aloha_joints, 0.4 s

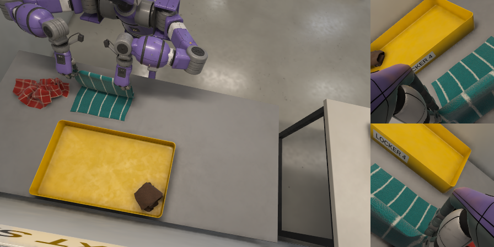R joints 139 56 -82 125 89 -93 65, 440 -159 961, -27 -2 -96, 96 7 -27, 2, tips 15 35 125, 19 52 126, 4 52 126, -13 47 122. L joints 138 39 -80 123 87 -96 81, 435 69 960, -27 0 -96, -96 3 27, 0, tips 15 -39 125, 17 -55 126, 3 -51 126, -12 -47 122. Torso joints 291. Base. Camera 942 351 1882, -37 4 -93, -19 97 12
[2.411, 0.682, -1.403, 2.143, 1.525, -1.681, 1.422, 0.00, 0.015, -0.039, 0.125, 0.017, -0.055, 0.126, 0.003, -0.051, 0.126, -0.012, -0.047, 0.122, 2.433, 0.978, -1.428, 2.190, 1.553, -1.623, 1.143, 0.02, 0.015, 0.035, 0.125, 0.019, 0.052, 0.126, 0.004, 0.052, 0.126, -0.013, 0.047, 0.122, 0.291, 0.000, 0.000, 0.000]

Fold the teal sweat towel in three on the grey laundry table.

[2.447, 0.675, -1.355, 2.184, 1.685, -1.733, 1.471, 0.00, 0.018, -0.066, 0.114, 0.020, -0.036, 0.119, 0.004, -0.043, 0.122, -0.012, -0.047, 0.122, 2.489, 0.992, -1.400, 2.234, 1.716, -1.693, 1.168, 0.00, 0.018, 0.062, 0.114, 0.020, 0.037, 0.120, 0.005, 0.043, 0.122, -0.013, 0.048, 0.122, 0.290, 0.000, 0.000, 0.000]
